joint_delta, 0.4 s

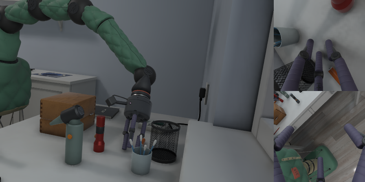R joints 7 4 25 111 52 43 54, 469 -68 303, 21 77 -60, 97 -25 3, 102. L joints 83 53 8 52 48 50 37, 261 836 21, 61 4 -79, -33 -89 -31, 29. Torso joints 209. Camera 868 993 289, -96 -24 -17, -26 96 9

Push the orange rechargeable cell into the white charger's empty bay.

L530481489501486541501500
